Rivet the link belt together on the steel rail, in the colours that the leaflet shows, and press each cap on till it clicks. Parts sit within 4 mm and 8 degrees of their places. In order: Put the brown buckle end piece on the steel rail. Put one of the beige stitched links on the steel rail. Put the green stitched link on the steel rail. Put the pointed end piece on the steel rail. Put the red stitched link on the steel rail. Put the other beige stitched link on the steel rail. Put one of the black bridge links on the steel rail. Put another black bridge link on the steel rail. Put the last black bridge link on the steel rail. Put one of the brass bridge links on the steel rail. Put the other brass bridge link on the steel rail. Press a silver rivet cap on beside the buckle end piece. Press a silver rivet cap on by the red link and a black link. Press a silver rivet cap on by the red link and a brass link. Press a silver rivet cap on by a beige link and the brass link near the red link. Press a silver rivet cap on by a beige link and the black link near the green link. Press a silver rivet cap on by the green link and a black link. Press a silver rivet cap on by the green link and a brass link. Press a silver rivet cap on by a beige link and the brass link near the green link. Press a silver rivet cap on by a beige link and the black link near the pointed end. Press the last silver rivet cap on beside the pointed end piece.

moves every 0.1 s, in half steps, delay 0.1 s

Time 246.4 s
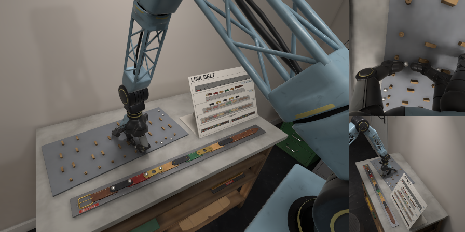C536 R469658399496600503427495568011t500482658i530625657m500516660r470625657e508486356

hold
Rt500503500m500499500
Rt500500499i500499501m500498498r500499501
Rt500501498i500495505m500496497r500495504
R500492500i500493506r500493506
R500478500t500502499i500493506m500495499r500492506
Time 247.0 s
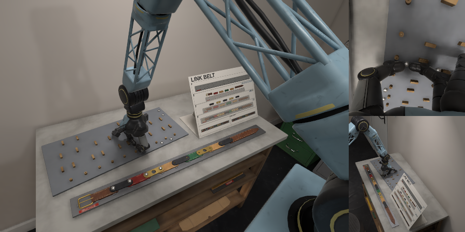C536 R469657399496600503427495568007t500484657i530621660m500514659r470621660e508485356

R500464500i500494505r500493506
R502462499t500503499i500493505r500492506
R500472500t500504498i500493505m500494497r500492505
R500488500500500500500t500505498i500494504m500493497r500492505
R500498500i500492505m500493496r500492505
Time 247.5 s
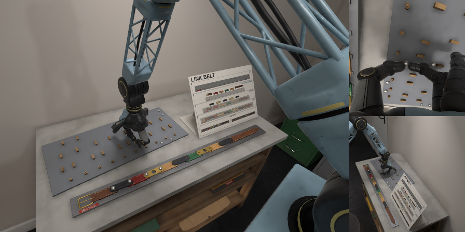C536 R469650399496600504427495568006t500483658i530611668m500513660r470609668e510480353

Ri500492505r500492505
Rt500505497i500492505r500492505
R508488497i500493504r500491504
R516472492
R539462480r500495502
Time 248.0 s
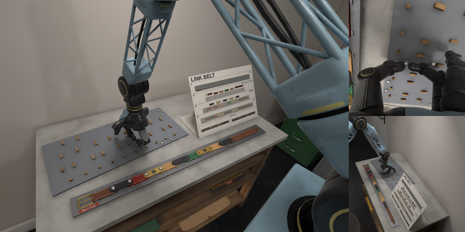C536 R470648399496600504427495568006t500484658i530601674m500513660r470597675e512478352

R564462466i500497501
R590472455
R607482448
R615500443i500497501r500499501
R615514443
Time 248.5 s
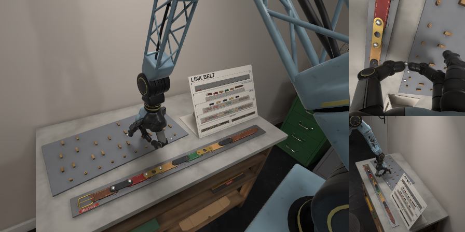C536 R493642387495600504427494568006t500484658i530597675m500513660r470595676e525466348

R601528447
R583538459
R555544472
R531542485
R512526492
